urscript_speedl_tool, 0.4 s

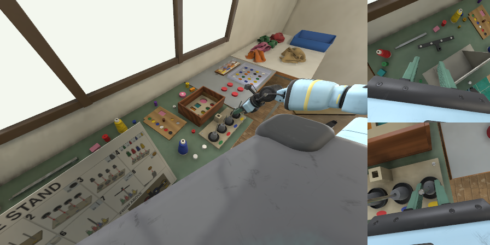R 317 514 522, -35 87 35, 70 -1 72, 27. L -464 239 36, -5 86 51, 100 0 8, 42. Base. Head -30 50. Camera 1363, 0 77 64, 100 0 0

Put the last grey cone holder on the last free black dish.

speedl(in_tool([0.000, 0.000, 0.000, 0.00, 0.00, 0.00]), a=5) # right
rq_move(151) # right
speedl(in_tool([0.000, 0.000, 0.000, 0.00, 0.00, 0.00]), a=5) # left
rq_move(157) # left
set_base([0.000, 0.000, 0.000])
set_head([0.00, 0.00])
